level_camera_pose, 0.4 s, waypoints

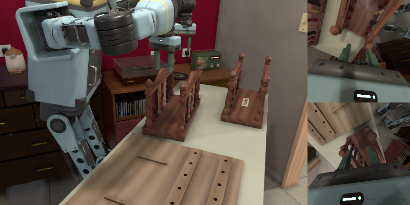R 42 287 931, -1 100 -1, -81 0 59, 46. L 149 291 1273, 0 100 -1, -100 0 9, 46. Base. Camera 585, 1 42 91, 100 -2 0
R510572483499600499419500559046 L537573568500600499400500509046 B500500500

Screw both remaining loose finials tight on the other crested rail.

R516570481500600500403500475046 L542571566500600499429499430046
